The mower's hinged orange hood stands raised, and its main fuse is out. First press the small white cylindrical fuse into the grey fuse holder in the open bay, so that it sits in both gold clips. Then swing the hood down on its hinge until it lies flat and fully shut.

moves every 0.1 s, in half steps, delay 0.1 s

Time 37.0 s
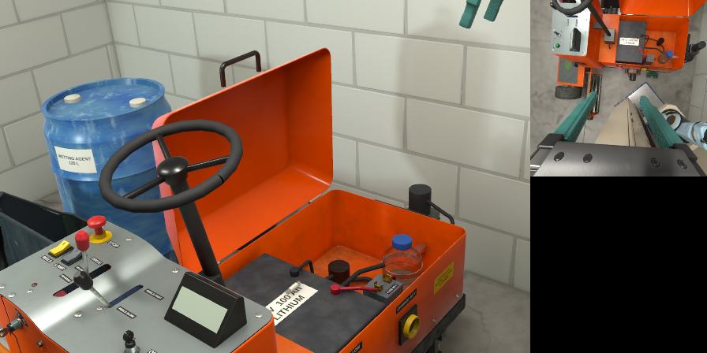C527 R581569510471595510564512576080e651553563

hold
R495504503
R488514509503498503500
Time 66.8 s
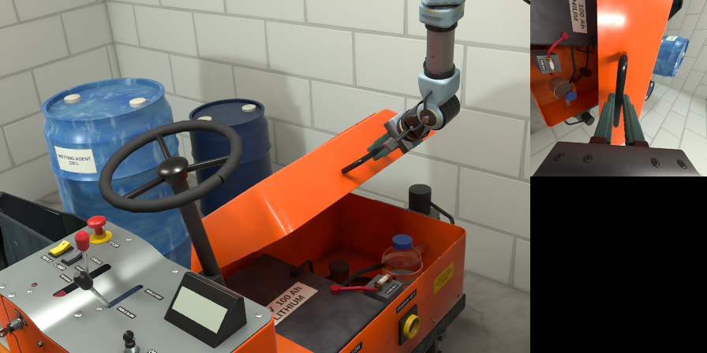C527 R552671604455565561451425544014e584542547

R542584456497500495500
R538586459497500495500
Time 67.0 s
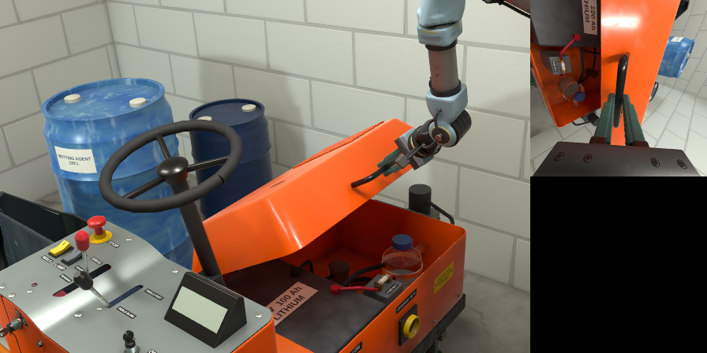C527 R558680600456567560450426545014e579549546

R535588462
R531590465497498497500
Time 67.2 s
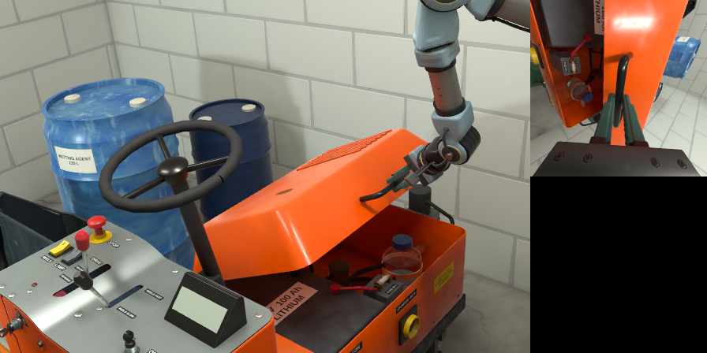C527 R562689596457568560449427546014e574559545

R527592465497498497500
R524594468497498497500
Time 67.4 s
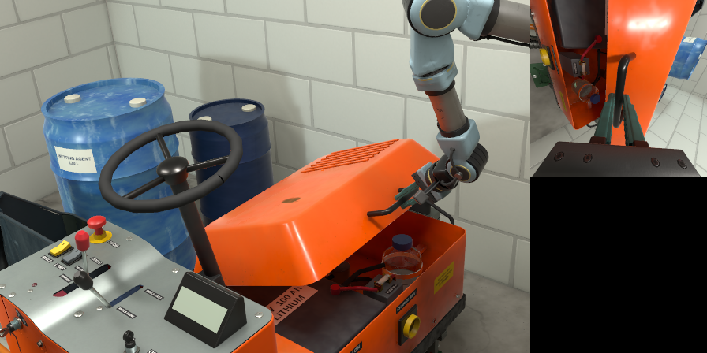C527 R566699592458568559449428546014e570570543

R522596471497498497500
R517594474497498497500
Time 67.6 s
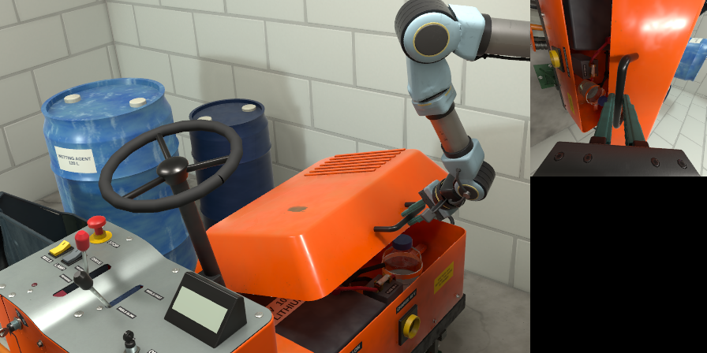C527 R569707590458569559448428547014e566581542

R513590477497500497500
R508578482497500497500
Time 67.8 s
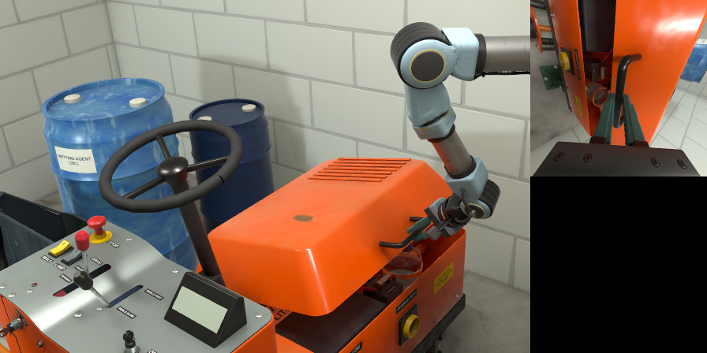C527 R573720587459570558448429547014e565593541

R505564485
R499550488498498498500
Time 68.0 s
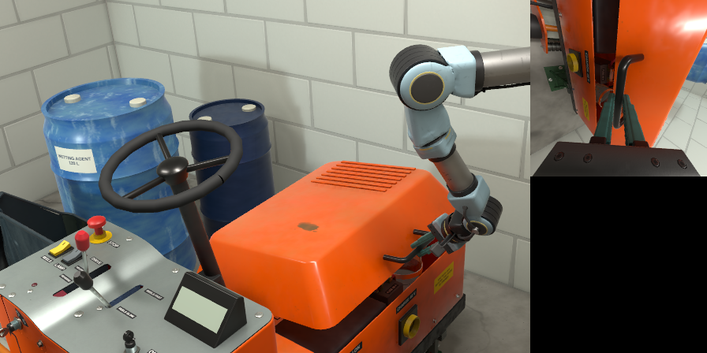C527 R574729585460570558447430548014e564602540

R498540490
R496530493498498498500e501522506
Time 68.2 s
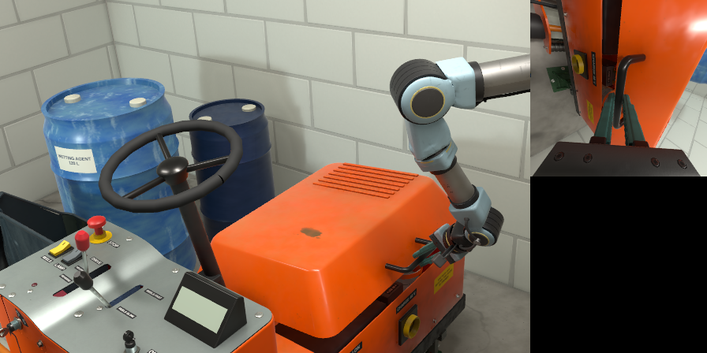C527 R575735584460571558447430548014e565608539

R496526493
R494522493
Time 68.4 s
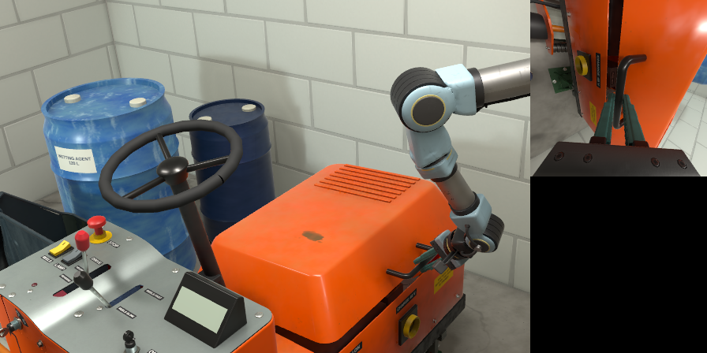C527 R576739584460571558446431548014e565611540

R494520493
R494518493
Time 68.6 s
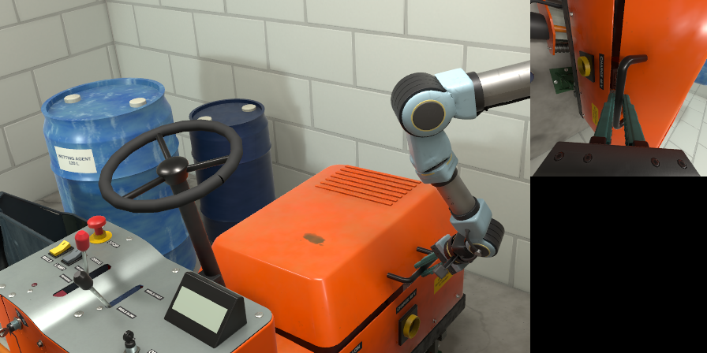C527 R576741583460571558446431548014e565614540

R494518493
R492518493498498498500
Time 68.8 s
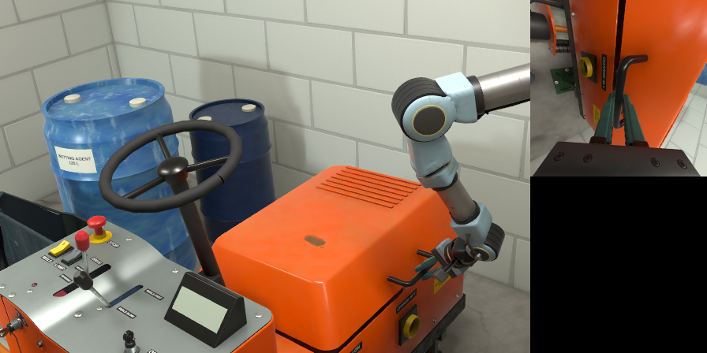C527 R576744583460571558446431548014e566616540

R493514495
R493506495
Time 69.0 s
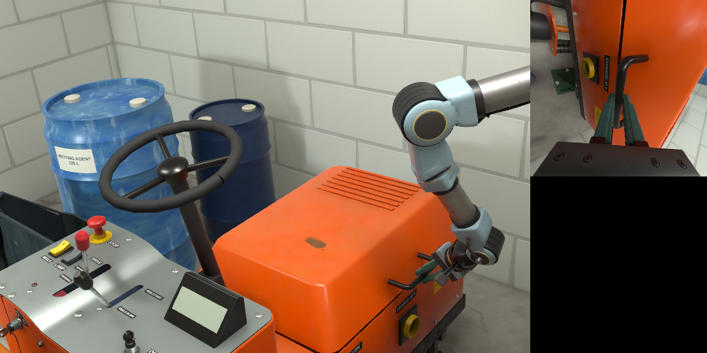C527 R577746583460572557446431549014e566618539

hold
hold
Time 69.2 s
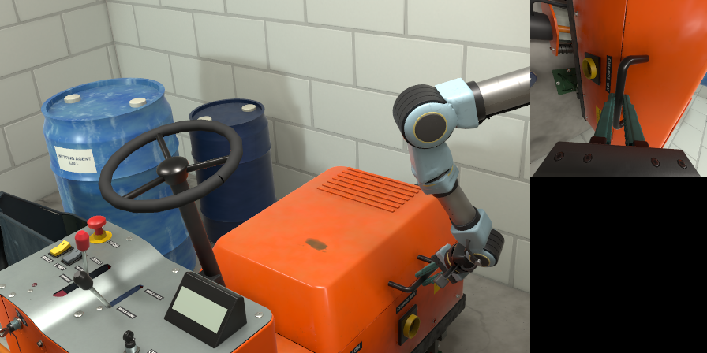C527 R577747583460572557446432549014e566620540

hold
R491500496
R491502496
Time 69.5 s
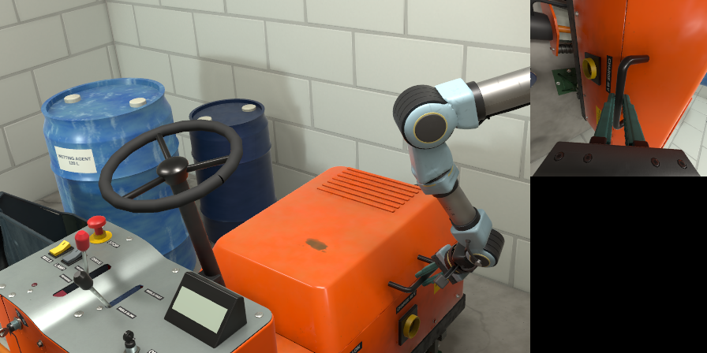C527 R577748583460572557446432549014e566620540

R491500496
R491502496
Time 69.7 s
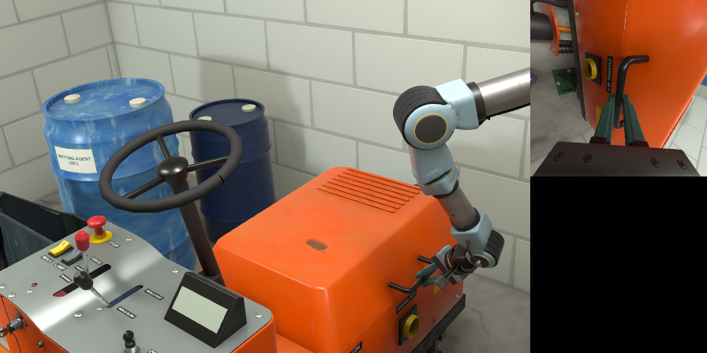C527 R577748583461572557446432549014e566620540

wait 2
R495498497
R500496498500498500528
hold
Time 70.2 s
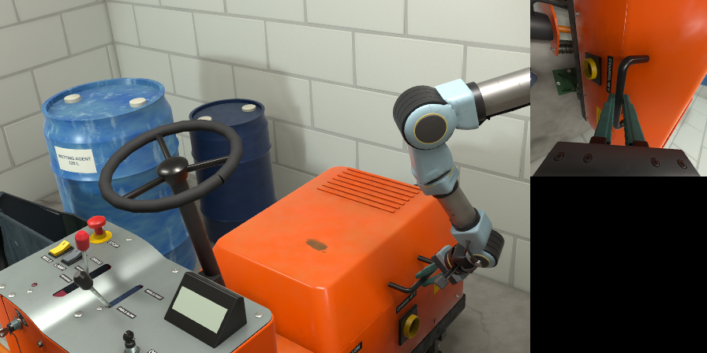C527 R577748583460572557446432549015e566620540

R502496500
hold
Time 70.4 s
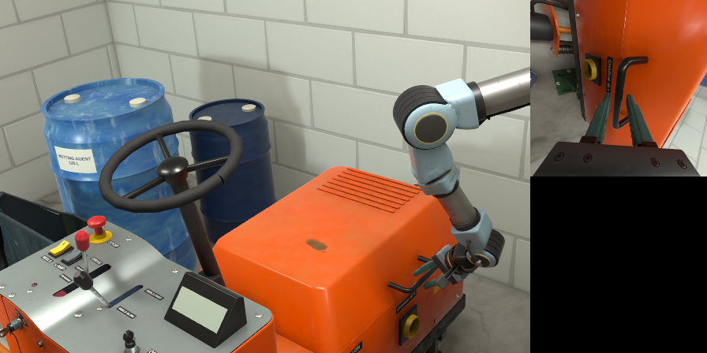C527 R577747582460572557445432548032e566620539

hold
hold
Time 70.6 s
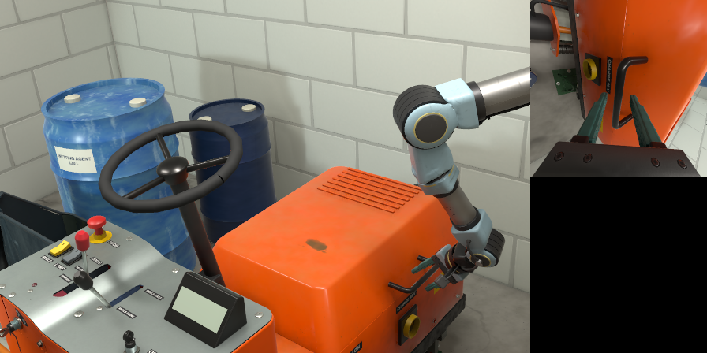C527 R577747582460572557445432548042e566619539

R502500500500500500518
R505494495
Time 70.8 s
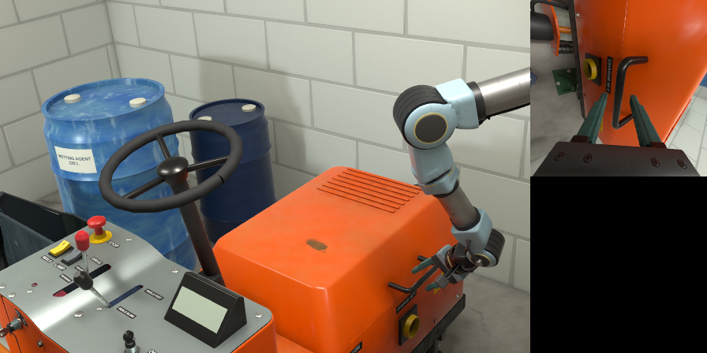C527 R577747582460572557445432548043e566619539

R510484488
R517468476
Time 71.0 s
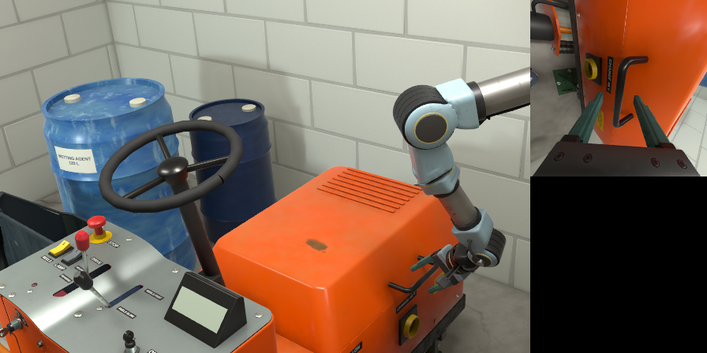C527 R577747582460572557445432548059e566619539

R523456466e497470484
R528446459
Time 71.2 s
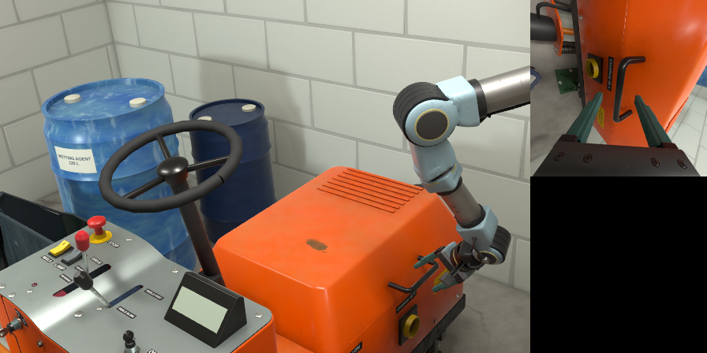C527 R579743579460572557445432548060e566617537

R531442456
R528450461
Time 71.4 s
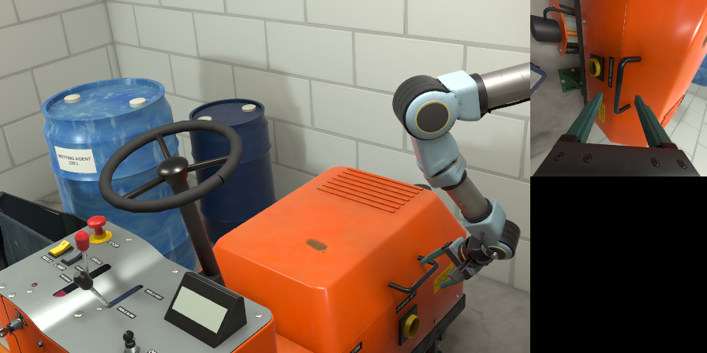C527 R582738575460572557445432548060e565613535

R522460471
R514474481
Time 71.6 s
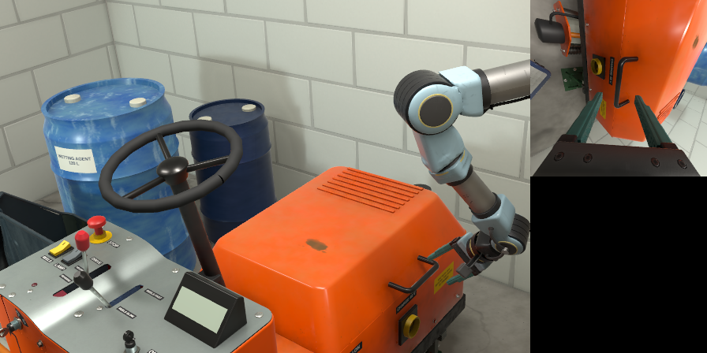C527 R586732570460572557445432548060e565609531

R510484488
R505492495500502500500
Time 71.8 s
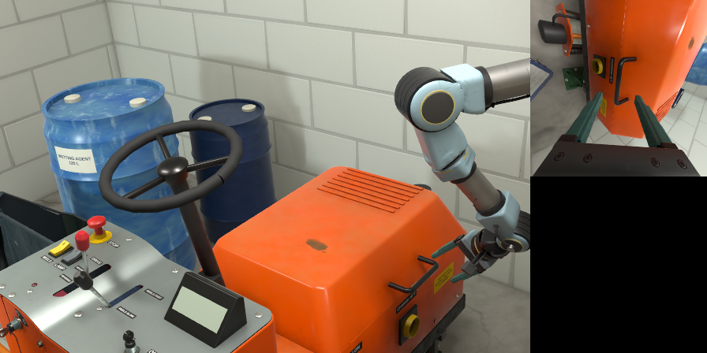C527 R587730568460572557445432548060e566607529

hold
hold
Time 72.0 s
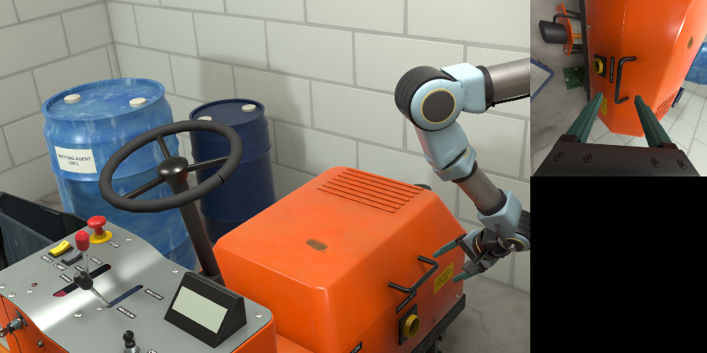C527 R587729568460572557445432549060e566606529

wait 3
R500500502
R500502502
